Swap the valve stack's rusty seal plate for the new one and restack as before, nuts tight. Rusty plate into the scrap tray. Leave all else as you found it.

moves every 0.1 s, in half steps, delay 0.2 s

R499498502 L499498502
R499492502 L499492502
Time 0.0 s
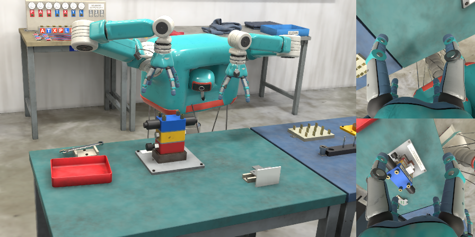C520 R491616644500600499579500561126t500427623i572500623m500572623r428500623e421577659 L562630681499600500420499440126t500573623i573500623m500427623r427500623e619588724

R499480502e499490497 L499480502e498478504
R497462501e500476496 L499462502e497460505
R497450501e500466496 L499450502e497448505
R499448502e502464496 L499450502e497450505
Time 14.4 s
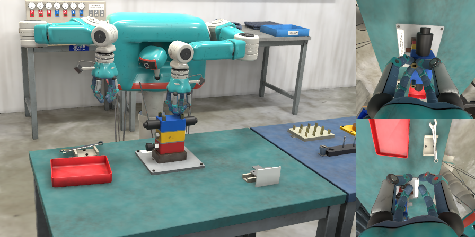C520 R445622623500600500538500593022t500482623i518500623m500517623r482500623e378576652 L506634633500600500599500488005t500509621i513500622m500491622r494500621e566582674

L498492508500466500500t500501500i500500501m500499500r499500500
L498490508t500502500i501500500m500498500r498500500
L498490508500504500500t500503499i503500499m500497499r498500499
L497494507500542500500t500502499i503500499m500498499r498500499
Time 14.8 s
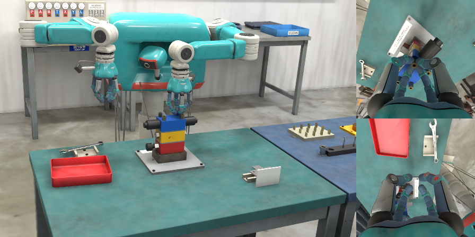C520 R445621623500600500538500593022t500482623i518500623m500517623r482500623e378576652 L507634634500600500597500525010t500511622i515500624m500488623r491500622e566581674

L498498504500588500500
L499498502500614500500t500501500i500500501
L499498502500622500500t500500499i499500500r502500498
L500498504500622500500t500499500i499500500
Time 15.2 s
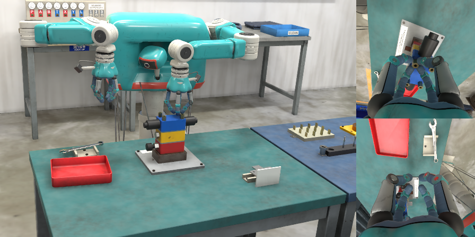C520 R445621623500600500538500593022t500482623i518500623m500517623r482500623e378576652 L507633634500600500596500473014t500513621i517500623m500486622r488500622e567581674

L501498503500622500500t500499500
L501498503501622498500
L499498502501622498500r502500499
L499496502502622501500r503500499
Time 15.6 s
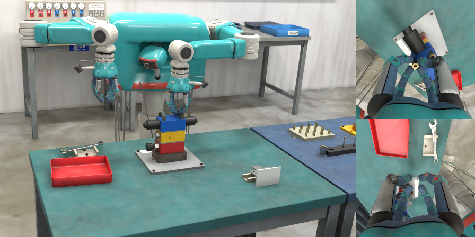C520 R445621623500600500538500593022t500482623i518500623m500517623r482500623e378576652 L507634634500600500538500408014t500513621i516500623m500486622r488500621e567581674

L501496503502622501500
L501498503500622500500r503500499
L501498503500622500500
L502498501500622500500r503500499
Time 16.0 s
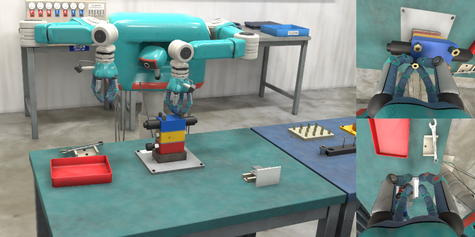C520 R445621623500600500538500593022t500482623i518500623m500517623r482500623e378576652 L506634634500600500452500412014t500513621i516500623m500486622r489500621e566581674

L502498501500622500500
L502498501500622500500
L500498500500624500500r504500499e502508501
L500498500501622498500
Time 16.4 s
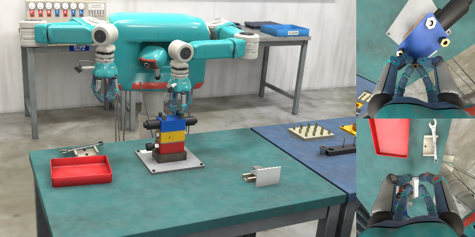C520 R445621623500600500538500593022t500482623i518500623m500517623r482500623e378576652 L506634634500600500401500483014t500513621i516500622m500486622r489500621e567581674

L500498500501622498500
L500498500502622501500r504500498
L500498500502622501500
L500498500500622500500
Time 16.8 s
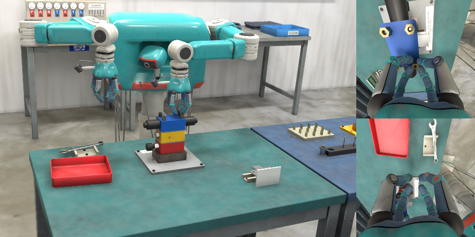C520 R445621623500600500538500593022t500482623i518500623m500517623r482500623e378575652 L506634634500600500425500567014t500513621i516500622m500486622r489500622e567582674

L500498500500622500500r504500498
L498498499500622500500r504500498
L497498501502622501500t500501502i499500501m500500502r499500501
L497496501502622501500t500499502i496500501m500502502r497500502
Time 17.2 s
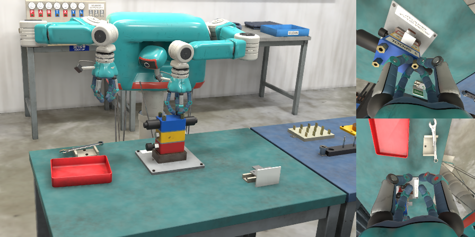C520 R445621623500600500538500593022t500482623i518500623m500517623r482500623e378575652 L507634634500600500505500600014t500513621i516500622m500486622r489500621e567582674

L496496503500620500500t500503502m500503501
L496496503500582500500i495500500m500505500r497500501
L499498502500536500500t500503500i494500500m500506500
Li494500500m500504500
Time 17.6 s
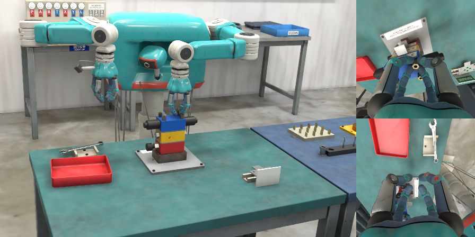C520 R445621623500600500538500593022t500482623i518500623m500517623r482500623e378575652 L506634634500600500574500567014t500515624i513500624m500488624r486500623e567581674

Lt500488494i484500490m500516490r516500492
Lt500475484i468500473m500531473r532500476
Lt500468474i460500454m500540454r541500458
L504496502500488500500t500472479i463500462m500537462r538500464
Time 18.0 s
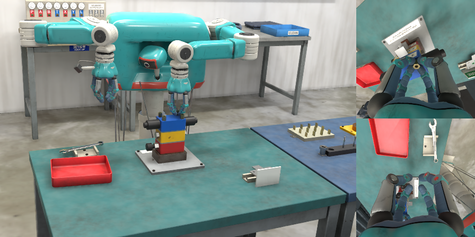C520 R445621623500600500538500593022t500482623i518500623m500517623r482500623e378575652 L506634634500600500577500564008t500512622i509500623m500491623r488500622e567582674

L504494502500444500500t500476484i468500471m500531472r533500473
L505494504499400497500t500479486i472500477m500525479r527500479
L505494504499380497500t500481488i475500481m500522483r524500483
L504494506500376500500t500482490i477500484m500520486r522500486
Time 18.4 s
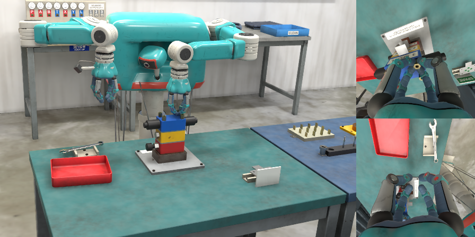C520 R445621623500600500538500593022t500482623i518500623m500517623r482500623e378575652 L506634634500600500549500587006t500513622i509500622m500493621r490500621e566581674

L504494506499376502500t500483490i479500485m500518487r520500487e506506501
Re499494502 L503494508498376499500t500484491i480500487m500517489r520500488
L501494507498376499500t500485491i481500487m500516489r519500488
L499494506500376500500i481500488m500515490r518500489
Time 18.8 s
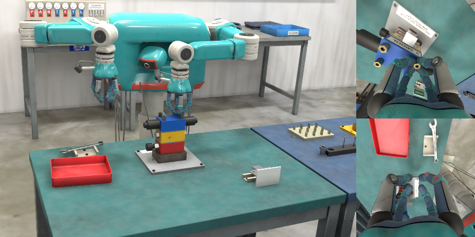C520 R445622623500600500538500593022t500482623i518500623m500517623r482500623e378575652 L507634633500600500462500592007t500513622i509500623m500493622r489500622e567582674

L498494508499376502500t500485492i482501488
L497494507498376499500m501514491
L496494505498378499500t500486492i483501489m501514491r517501490
L496494505497376501500i483501489m501514491r517501490
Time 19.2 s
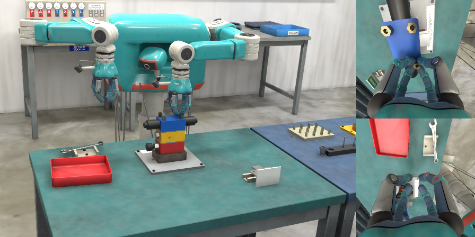C520 R445621623500600500538500593022t500482623i518500623m500517623r482500623e378575653 L507634634500600500404500528008t500513623i509500623m500493622r489500622e567582674

L496494503497376501500i483501489m501514492r517501490
L495494502499376502500i483501489m501514492r517501490
L496494500499376502500i483501490m501514492r517501490e496506498
L496494498497376501500
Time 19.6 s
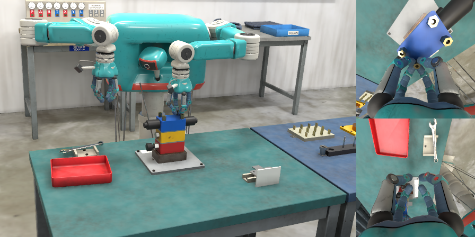C520 R445621623500600500538500593022t500482623i518500623m500517623r482500623e378575653 L507634635500600500418500443008t500513622i509500623m500492622r489500622e567581674

L496494498498376499500
L497496496498376499500i483501489m501514491r517501489
L499496497498376499500
L500494496498374499500t500486492i483501489m501514491r517501489
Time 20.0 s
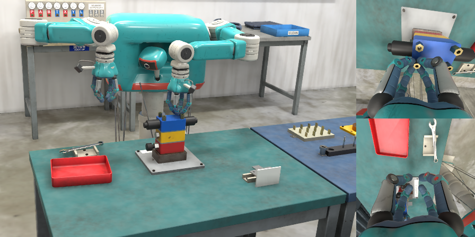C520 R445621623500600500538500593022t500482623i518500623m500517623r482500623e378575653 L507634635500600501493501400008t500513622i510500623m500492622r489500622e567582674

L502494496498374499500i483501490m501513492r517501490
L503494495498374499500i483501490m501513492r517501490
L504494495496376498500i484501490m501513492r517501490
L506494496496376498500i483501490m502513492r517501490e502508501
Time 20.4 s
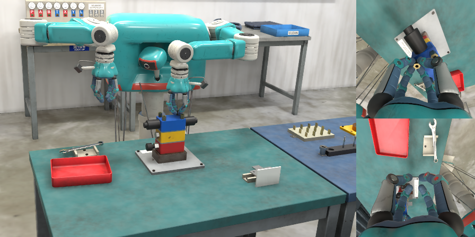C520 R445621623500600500538500593022t500482623i518500623m500517623r482500623e378575653 L506634635500600501574501433008t500513622i510500623m500492622r489500622e567582674

L506494496498374499500i483501489m502513491r517501489
L507494499498386499500t500490494i488501493m501510494r513501493
L507494499498430499500t500497498i496500498m500503498r504500498
R501496503 L508492502500484500500t500501500i501500500m500499500r499500500
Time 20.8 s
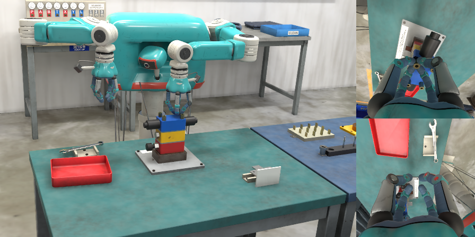C520 R445621623500600500538500593022t500482623i518500623m500517623r482500623e378574653 L506634634500600500599500513008t500513622i510500623m500492622r489500622e566583674

L508494502500548500500t500502500i502500500m500498500r498500500
L506496501500596500500t500504500i503500499m500498499r497500499
L502496501500618500500t500503500m500499499
L501496503501622498500t500501500r498500500
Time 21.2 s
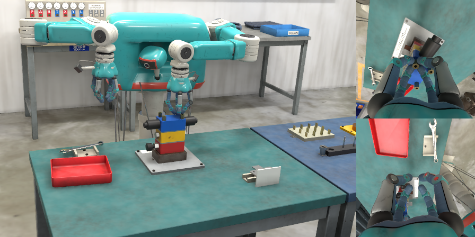C520 R445621623500600500538500593022t500482623i518500623m500517623r482500623e378574653 L507634634500600500599500487015t500515622i513500624m500487623r486500622e567583674

L501498503501622498500i501500500
L499498502500622500500m500502499
L499498502500622500500
L499496502500622500500m500502499
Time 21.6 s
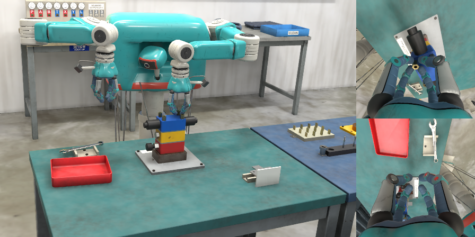C520 R445621623500600500538500593022t500482623i518500623m500517623r482500623e378574653 L507634634500600500552500415016t500516622i514500623m500486623r485500622e567582674

L502496501502622501500
L502498501502622501500
L499498502500622500500
L498498504500622500500m500501500
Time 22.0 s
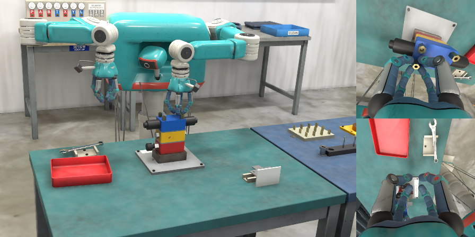C520 R445621623500600500538500593022t500482623i518500623m500517623r482500623e378574653 L507634634500600500466500406015t500516622i514500623m500487622r484500622e567582674

L499498502500622500500m500500501
L499498502500622500500
L499498502500622500500i501500500m500499500
L499498502501622498500i504500500m500496499
